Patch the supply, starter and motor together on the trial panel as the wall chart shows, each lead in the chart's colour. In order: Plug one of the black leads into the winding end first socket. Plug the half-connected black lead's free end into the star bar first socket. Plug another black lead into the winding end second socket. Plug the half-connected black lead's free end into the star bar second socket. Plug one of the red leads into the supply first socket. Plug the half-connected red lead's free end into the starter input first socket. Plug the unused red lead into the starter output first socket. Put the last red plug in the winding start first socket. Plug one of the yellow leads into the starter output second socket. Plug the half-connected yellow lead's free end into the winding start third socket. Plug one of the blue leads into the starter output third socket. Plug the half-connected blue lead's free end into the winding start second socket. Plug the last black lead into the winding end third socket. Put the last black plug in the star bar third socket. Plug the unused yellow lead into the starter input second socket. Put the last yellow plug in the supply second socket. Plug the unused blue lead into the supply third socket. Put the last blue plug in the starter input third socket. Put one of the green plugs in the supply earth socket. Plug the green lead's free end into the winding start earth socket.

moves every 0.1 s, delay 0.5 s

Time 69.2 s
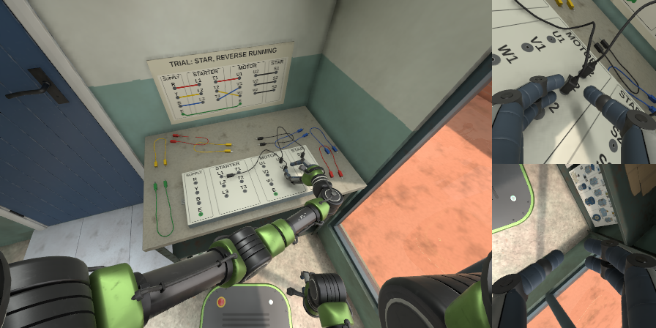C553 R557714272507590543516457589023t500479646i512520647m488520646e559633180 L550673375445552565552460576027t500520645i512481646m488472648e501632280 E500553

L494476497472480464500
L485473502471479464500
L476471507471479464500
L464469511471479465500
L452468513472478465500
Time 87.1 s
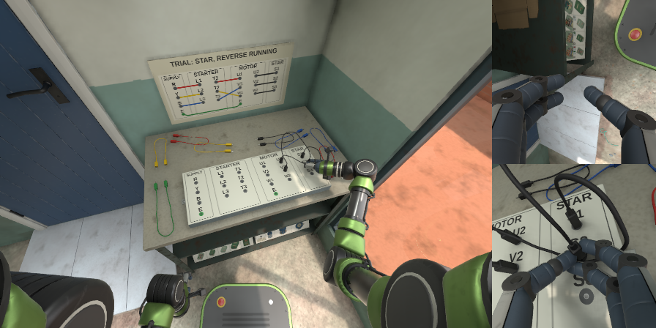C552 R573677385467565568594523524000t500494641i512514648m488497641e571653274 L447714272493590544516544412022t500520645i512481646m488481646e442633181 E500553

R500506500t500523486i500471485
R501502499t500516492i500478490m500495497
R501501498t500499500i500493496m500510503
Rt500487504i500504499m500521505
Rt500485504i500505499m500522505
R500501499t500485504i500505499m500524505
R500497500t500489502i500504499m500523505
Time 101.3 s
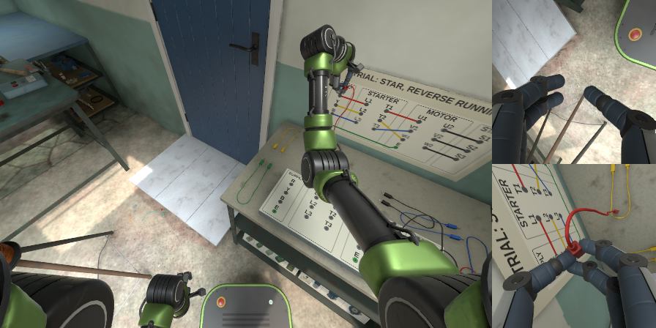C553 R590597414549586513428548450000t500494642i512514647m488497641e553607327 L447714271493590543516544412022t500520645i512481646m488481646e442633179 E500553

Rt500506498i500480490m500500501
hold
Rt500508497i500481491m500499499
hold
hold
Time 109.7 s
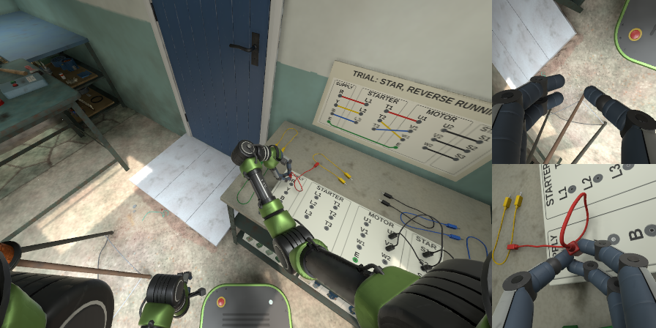C553 R545669364563575480440530425000t500491645i512513646m488498642e537646286 L447714271493590543516544412022t500520645i512481646m488481646e442633180 E500553

hold
R501499499
hold
hold
hold
hold
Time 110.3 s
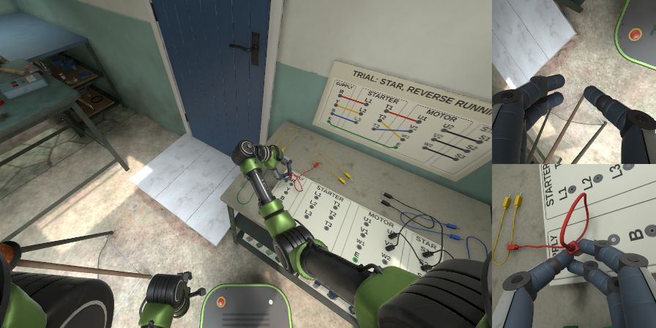C553 R545669364563575480440530426000t500491645i512513646m488498642e537646286 L447714271493590543516544412022t500520645i512481646m488481646e442633180 E500553

hold
R501500499
R504502498501500502500
R507505497501500503500
R509507496501500505500
R510508496501499505500
R508508497
R505507498
R502507499500500501500
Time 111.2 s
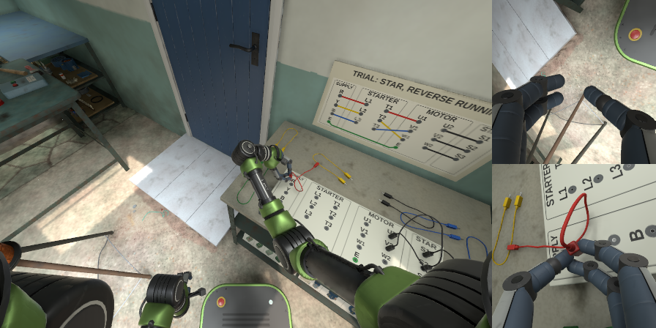C553 R546669364563575480440530426000t500491645i512513646m488498642e537646286 L447714271493590543516544412022t500520645i512481646m488481646e442633180 E500553

R501507499
R501508499
R501508499
R501508499
R502509499t500511495i500481491m500498499
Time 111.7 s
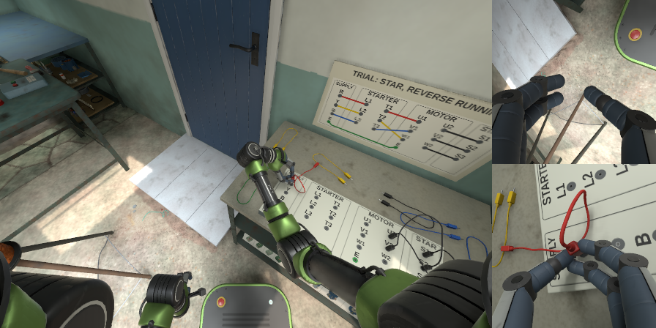C553 R548672364559578481439527425000t500491645i512513646m488498642e539648283 L447714271493590543516544412022t500520645i512481646m488481646e442633180 E500553

R503511499t500515493i500479490m500495498
R504511498t500518491i500476488m500493496
R503512498t500521489i500474487m500491495
R503512498t500523487i500472485m500489494
R503513498t500526484i500470483m500488492
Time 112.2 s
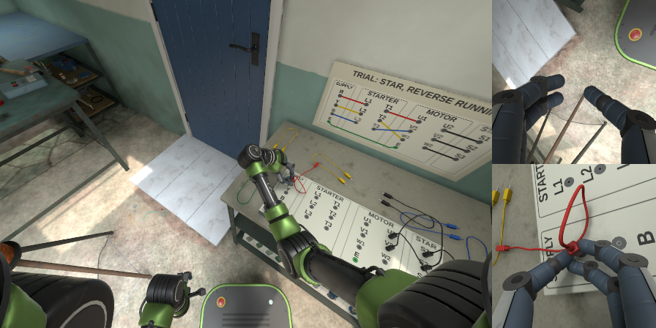C553 R549675364559579481439527426000t500491645i512512646m488498642e540648283 L447714271493590543516544412022t500520645i512481646m488481646e442633180 E500553

R503510499t500525485
R503510499t500528482i500473487m500489493
hold
R503510499500500501500
hold
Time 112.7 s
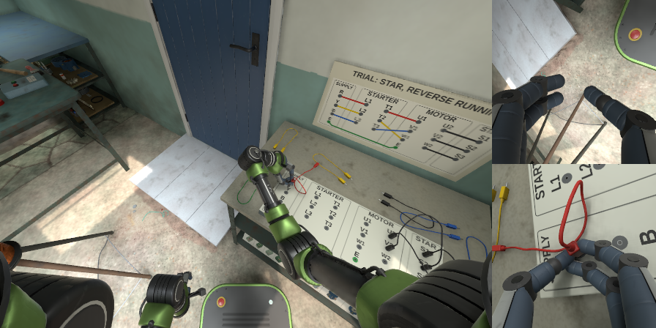C553 R549678364559579481439527426000t500492644i512512646m488496641e540648283 L447714271493590543516544412022t500520645i512481646m488481646e442633180 E500553

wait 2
R501506499t500514493i500486495m500495497
R500503499t500500501i500499500m500499500
R499503499t500499500i500501500m500501500
Rt500498500i500503500m500503500
Rt500498499i500503500m500504500
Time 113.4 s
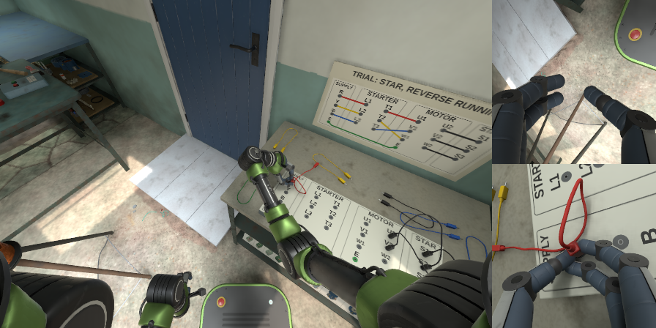C552 R549678364559579481439528426000t500493643i512513646m488495641e540648284 L447714272493590544516544412022t500520645i512481646m488481646e442633181 E500553

R500498499t500494500i500506500m500514502
R500496499t500493501i500507500m500517504
R500495499t500493502i500504501m500517505
R500493500t500495501i500499500m500515504
R499491500t500497501i500498500m500513504
R496487501m500513504
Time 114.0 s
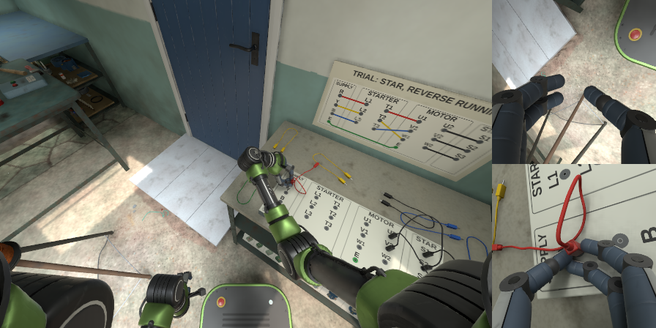C553 R548679363558579481439527426001t500489644i512516646m488498641e540648283 L447714271493590543516544412022t500520645i512481646m488481646e442633180 E500553

R494481502501501501500t500498500i500501500m500511503
R494472507505506506500t500498500i500501500m500502500
R498463512510512512500m500497499
R510455523516519517500
R524453532521524519500
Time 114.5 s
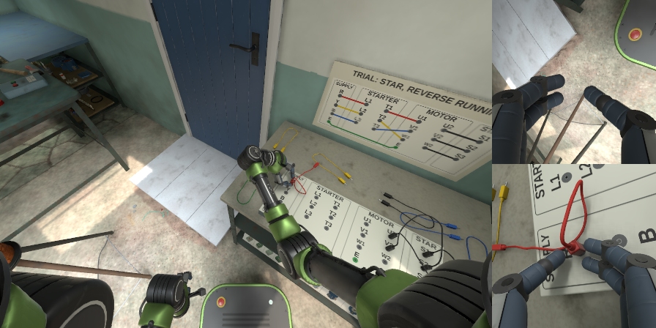C553 R548676364558579481439527426021t500481645i512520646m488518646e540648283 L447714271493590543516544412022t500520645i512481646m488481646e442633180 E500553

R539463539525528519500
R548478541527531517500
R551496540528533514500
R549507536527535511500
R540509528525533509500
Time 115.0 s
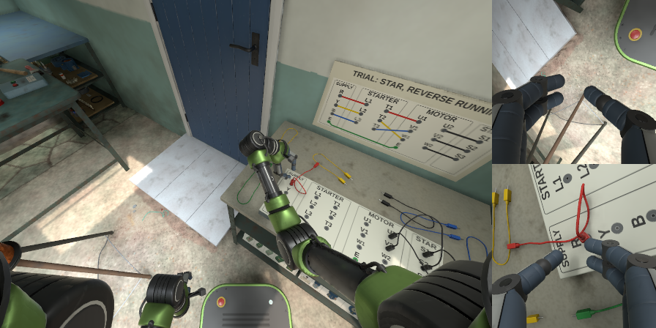C553 R548665368546587483427526437025t500479645i512520647m488521647e539645288 L447714271493590543516544412022t500520645i512481646m488481646e442633180 E500553

R529507521522530507500
R518503514517524505500
R511502508513519503500
hold
R503500501504507501500
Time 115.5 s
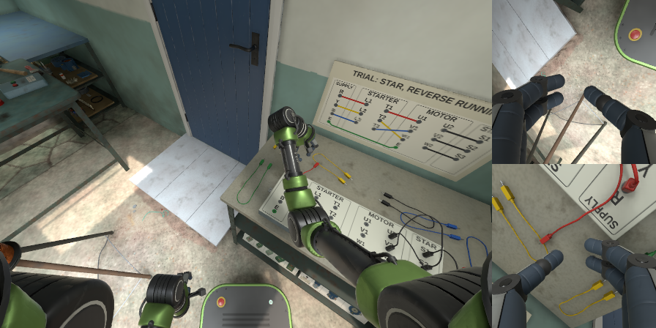C553 R564660384523597502404523482024t500479645i512520647m488521647e546640299 L447714271493590543516544412022t500520645i512481646m488481646e442633180 E500553

hold
hold
hold
hold
hold
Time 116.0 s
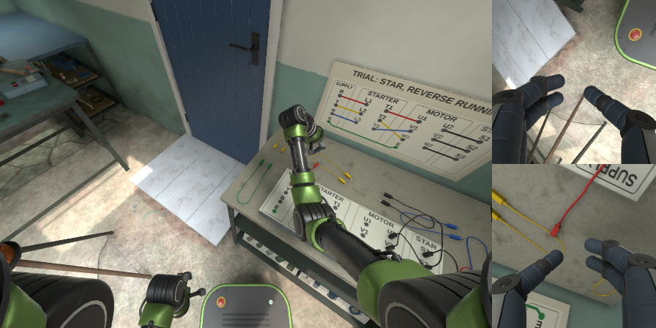C553 R570661389520597515403518514024t500479645i512520647m488521647e550638302 L447714271493590543516544412022t500520645i512481646m488481646e442633179 E500553

hold
R499500499
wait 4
R500499499 B497508500
B492521501
B487536501
B483547500
B480554500
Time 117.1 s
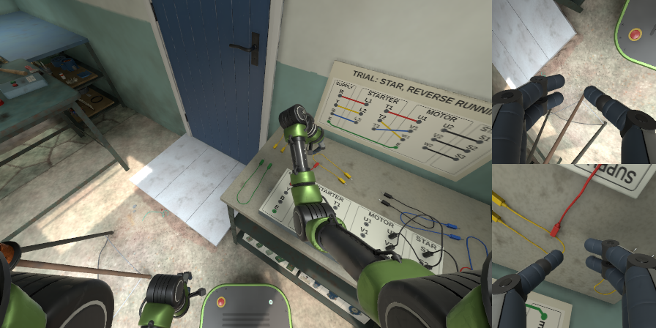C553 R570661389520597515403517516024t500479645i512520647m488521647e551638302 L447714271493590543516544412022t500520645i512481646m488481646e442633180 E500553

B479556501
B481551501
B485541500
B490528500
B495513500
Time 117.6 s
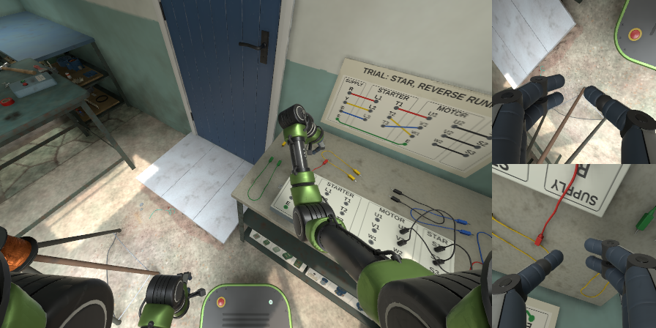C553 R569661389520597515403517516024t500479645i512520647m488521647e552638303 L446714271493590543516544412022t500520645i512481646m488481646e444633180 E500553

hold
hold
hold
hold
hold
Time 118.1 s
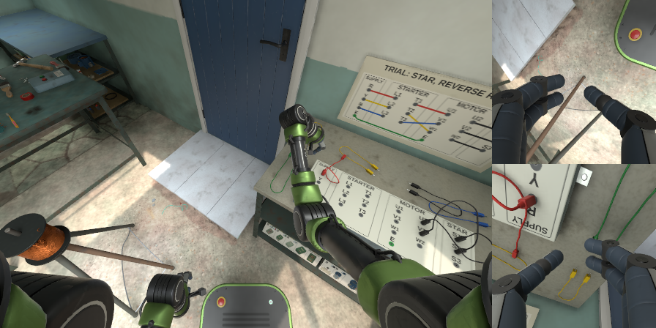C553 R571661390520597515403518516024t500479645i512520647m488521647e553638303 L448714272493590544517544412022t500520645i512481646m488481646e444633181 E500553

hold
hold
hold
hold
hold
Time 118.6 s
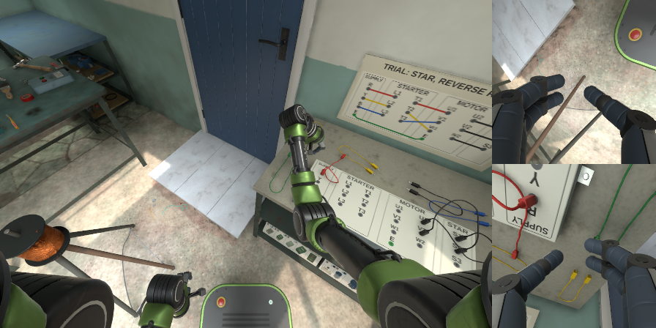C553 R570661389520597515403517516024t500479645i512520647m488521647e550638302 L446714271493590543516544412022t500520645i512481646m488481646e441633179 E500553

hold
R503500500504505501500
R508501501508510501500
R520501505513517502500
R533501509516522502500
R548503513519527503500
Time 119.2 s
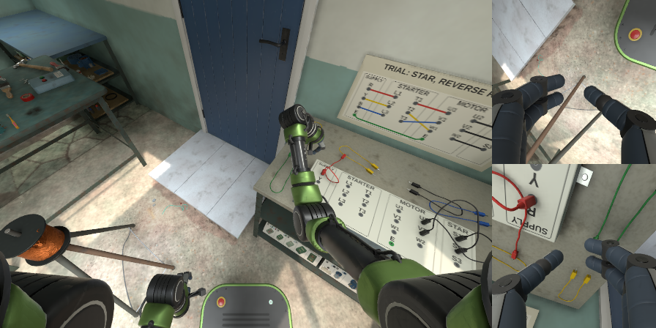C553 R570661389520597515403517516024t500479645i512520647m488521647e550638302 L447714271493590543516544412022t500520645i512481646m488481646e442633179 E500553

R561505515519531504500
R569507516519534505500
R573507516519536505500
R572509515519537505500
R569512513519537505500
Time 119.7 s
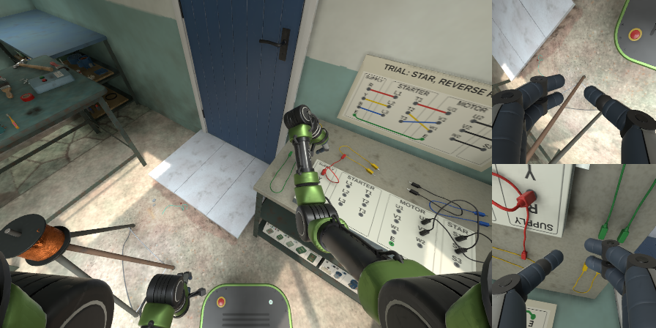C553 R576662392521595524407512534024t500479645i512520647m488521647e552638302 L447714271493590543516544412022t500520645i512481646m488481646e442633180 E500553

R559519509519534504500
R548525504518530502500
R533528501516523500500
R521526499513517499500
R510518499
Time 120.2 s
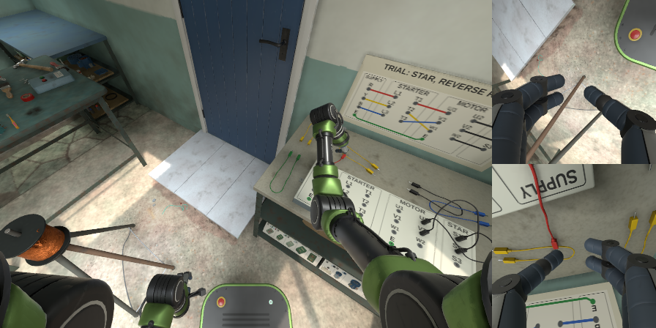C553 R602665398530589536432493573024t500479645i512520647m488521647e563634307 L447714271493590543516544412022t500520645i512481646m488481646e442633179 E500553

R505510499505505499500
hold
hold
hold
hold
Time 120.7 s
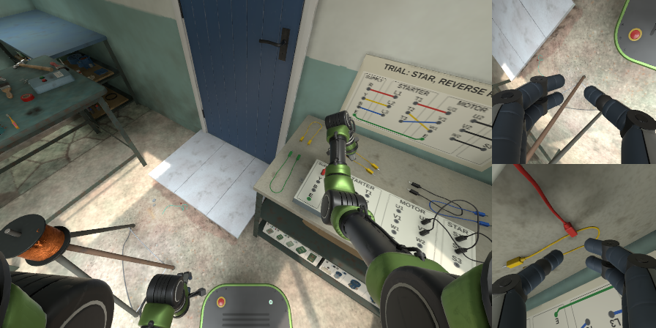C553 R618674401541581542460475588024t500479645i512520647m488521647e570631309 L447714271493590543516544412022t500520645i512481646m488481646e441633179 E500553

R502506502
R505513506500500499500
R508519509
R510521510
R509521508
R507520506
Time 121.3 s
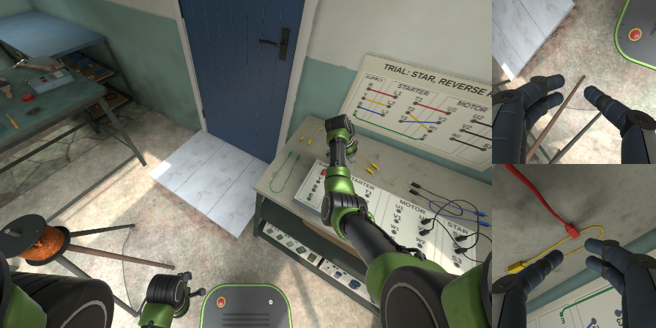C553 R619676401543580543463472589024t500479645i512520647m488521647e570632308 L447714271493590543516544412022t500520645i512481646m488481646e441633179 E500553

R505517504
R503513503
R502508501
hold
hold
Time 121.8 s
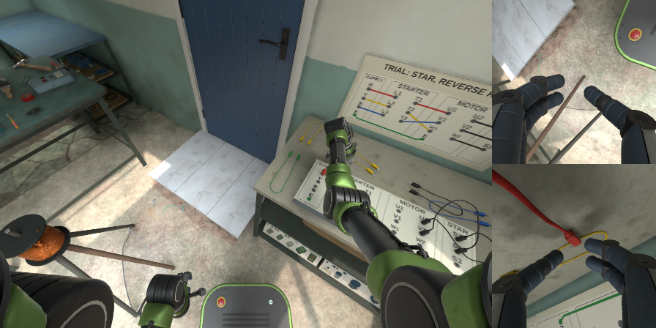C553 R622683404544579543463473589024t500479645i512520647m488521647e572628311 L447714271493590543516544412022t500520645i512481646m488481646e441633179 E500553

Rt500503501i500496500m500496500
Rt500504501i500495500m500495500
Rm500495500
R499501500t500505500i500495500m500495500
R499501500t500505500i500495500m500495500
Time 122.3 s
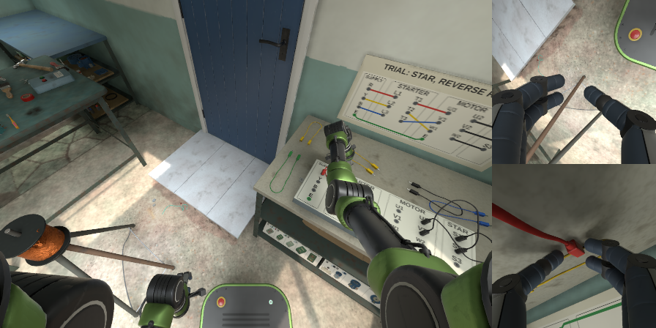C553 R623688405544579543463473589024t500480645i512520647m488521647e573625314 L447714271493590543516544412022t500520645i512481646m488481646e442633180 E500553

Rt500505500i500495500m500495500
Rt500504500i500495500m500495500
Rt500499500i500500499m500495500
Rm500494500
Ri500500499m500493499
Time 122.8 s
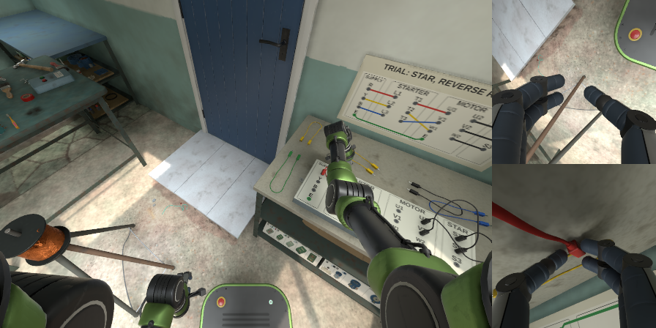C553 R623688405544579543463473589014t500484645i512516647m488516647e573625314 L447714271493590543516544412022t500520645i512481646m488481646e442633180 E500553

Rt500501500m500495499
Rt500514494i500491497m500490495
R500501499500501500500t500525487i500482492m500481490
Rt500532479i500475487m500475485
Rt500528481i500473486m500482489
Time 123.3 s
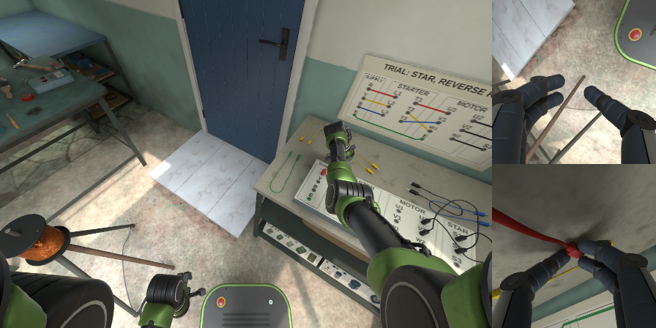C553 R623688405544579543462473589008t500486646i512513646m488511648e573625314 L447714271493590543516544412022t500520645i512481646m488481646e442633180 E500553

R500500499500500500500t500521487i500473487m500488493
Rt500515493i500476489m500493497
Rt500509496i500480491m500497499
Rt500506498i500483493m500499500
Rt500510495i500480491m500497498
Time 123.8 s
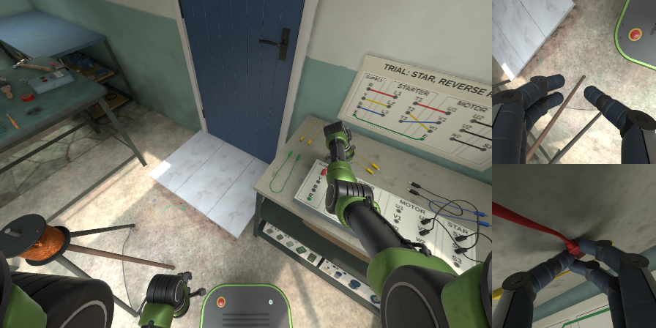C553 R623688405544579543463473589000t500493643i512514646m488498642e573625314 L447714271493590543516544412022t500520645i512481646m488481646e441633180 E500553

Rt500514493i500478490m500494497
Rt500518491i500476488m500491495
Rt500520489i500474487m500489494
Rt500523487i500471485m500488493
Rt500523486i500470484m500487492
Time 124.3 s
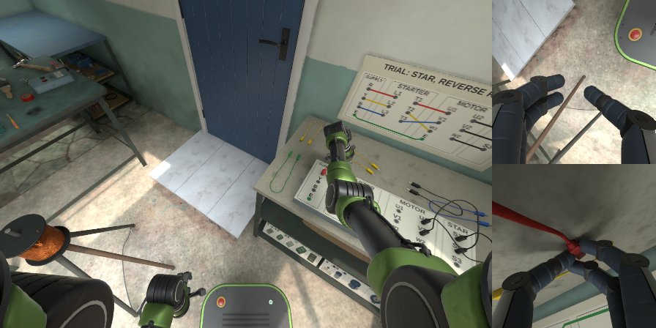C553 R623688405544579543463473589000t500492643i512514646m488498642e573625314 L447714271493590543516544412022t500520645i512481646m488481646e442633180 E500553

Rt500523486
Ri500469483
R500500499501501500500
R499496499504505502500
R499491498508510505500
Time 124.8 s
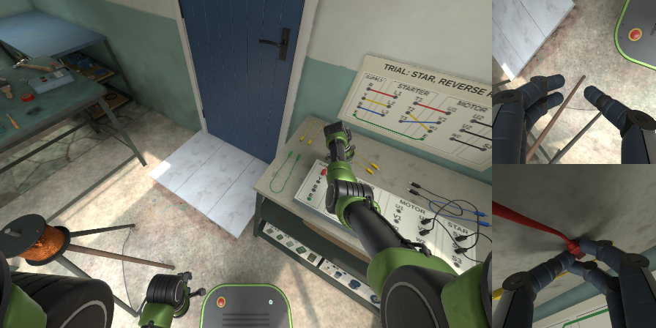C553 R623688405544579543463473589000t500493643i512514646m488497642e573625314 L447714271493590543516544412022t500520645i512481646m488481646e442633180 E500553

R499485496513516509500t500520489i500470484m500489494
R499479493517522513500t500515493i500474487m500493496
R498476489521527517500t500509497i500479490m500498499
R496473485524531520500t500506498i500482492m500501500
R495472480525532522500t500510495i500479490m500498498
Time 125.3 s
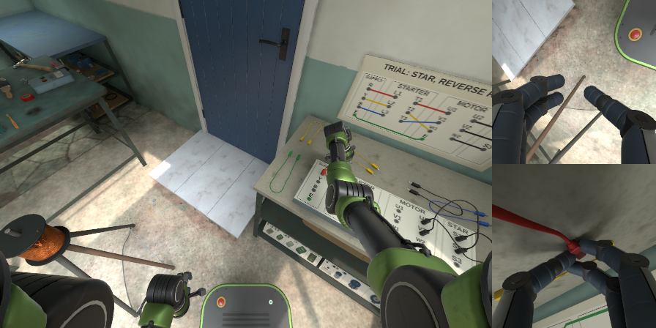C553 R623688405544578543467469589000t500493643i512514646m488496641e573626313 L447714271493590543516544412022t500520645i512481646m488481646e441633179 E500553

R494471476525533524500t500515493i500478489m500494497
R493470471525532526500t500518490i500475487m500492495
R493471466524532528500t500520489i500473485m500490494
R492472462524531530500t500523487i500471484m500488493
R492475458523530531500t500524486i500469482m500488492
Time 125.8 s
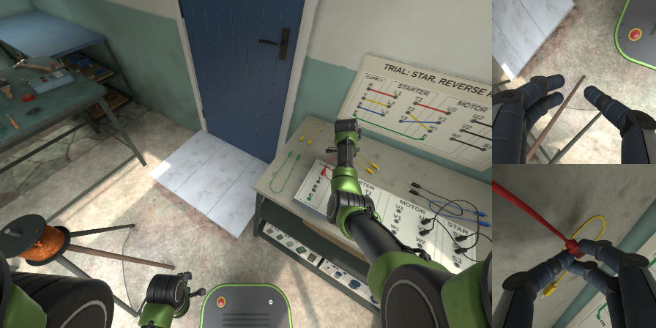C553 R622680402544576548501446584000t500492644i512513646m488498642e574631308 L447714271493590543516544412022t500520645i512481646m488481646e441633179 E500553

R491478454522528533500
R490481451521527534500m500488493
R489484450521526536500
R488488450520525537500
R489494452519524538500
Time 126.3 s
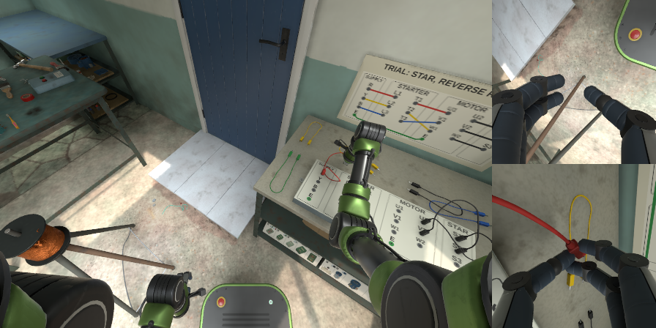C553 R620670391540574554554433551000t500493643i512513646m488496641e576641295 L447714271493590543516544412022t500520645i512481646m488481646e441633180 E500553

R490499454518524539500
R490504459516524540500
R491508464515523540500
R491511472513521538500
R493513479511518534500
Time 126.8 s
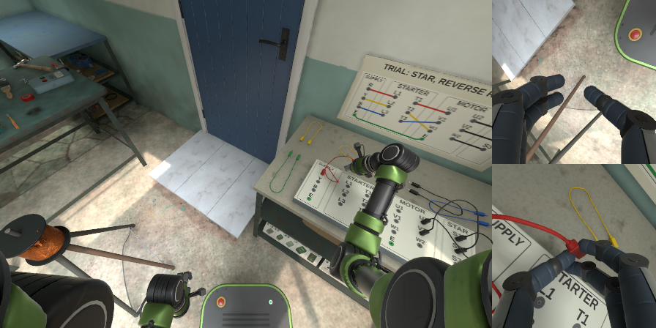C553 R616663373527573563591459509000t500493643i512513646m488495641e576651276 L447714271493590543516544412022t500520645i512481646m488481646e441633180 E500553

R495513485508515527500t500521489m500490494
R497513490506511521500t500516493i500474486m500494497
R498509494503507513500t500510497i500478489m500499499
R499505497502504507500t500506498i500481491m500501500
Rt500508497
